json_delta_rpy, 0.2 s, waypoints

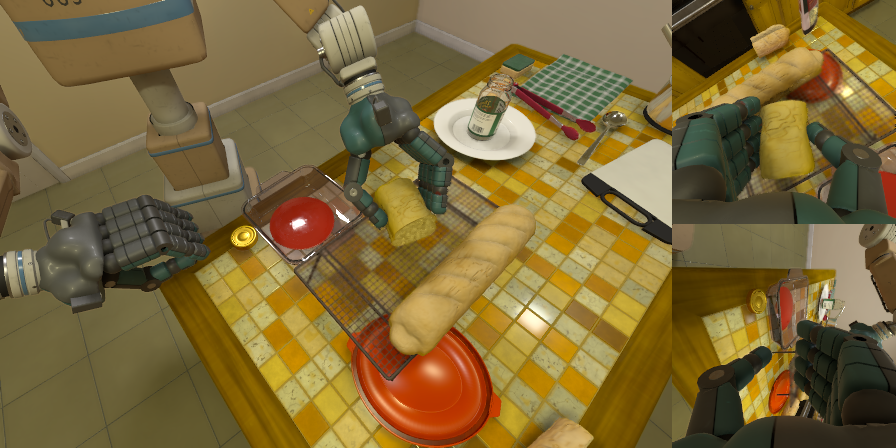R 565 57 144, -24 83 -51, -15 48 86, 34, tips 0 -32 180, 43 28 184, 14 28 184, -14 28 184, -43 28 184. L 627 433 177, 69 13 -71, -7 -97 -25, 63, tips 0 46 180, 43 -43 183, 14 -43 183, -14 -43 183, -43 -43 183. Camera 911 241 588, -56 14 -81, 30 95 -4

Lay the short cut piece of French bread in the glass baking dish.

{"right": {"position": {"x": 0.0, "y": 0.1, "z": 0.0}, "rotation": {"roll": 0.3, "pitch": 0.2, "yaw": 0.3}, "thumb": {"thumb_x": 0.0, "thumb_y": 0.3, "thumb_z": 0.0}, "index": {"index_x": 0.0, "index_y": 0.5, "index_z": 0.0}, "middle": {"middle_x": 0.0, "middle_y": 0.0, "middle_z": -0.1}, "ring": {"ring_x": 0.0, "ring_y": 0.0, "ring_z": -0.1}, "little": {"little_x": 0.0, "little_y": 0.0, "little_z": -0.1}}, "left": {"position": {"x": -40.3, "y": -60.6, "z": -10.0}, "rotation": {"roll": 0.2, "pitch": 0.8, "yaw": -15.1}, "grip": 0.30, "thumb": {"thumb_x": 0.0, "thumb_y": -3.2, "thumb_z": -0.1}, "index": {"index_x": 0.0, "index_y": 2.0, "index_z": 0.0}, "middle": {"middle_x": 0.0, "middle_y": 2.0, "middle_z": 0.0}, "ring": {"ring_x": 0.0, "ring_y": 2.0, "ring_z": 0.0}, "little": {"little_x": 0.0, "little_y": 2.0, "little_z": 0.0}}}
